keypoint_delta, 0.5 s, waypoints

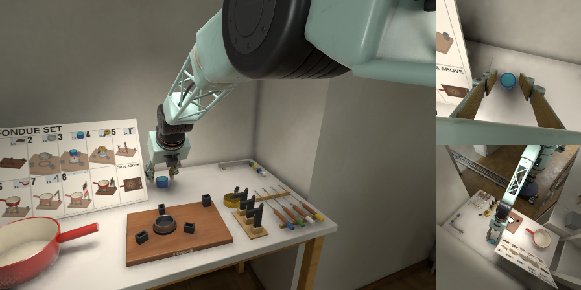R -207 429 824, -27 80 53, 89 0 45, 68. Camera 1200, 1 34 94, 100 -3 0

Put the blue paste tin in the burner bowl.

R500500500528500514472500486
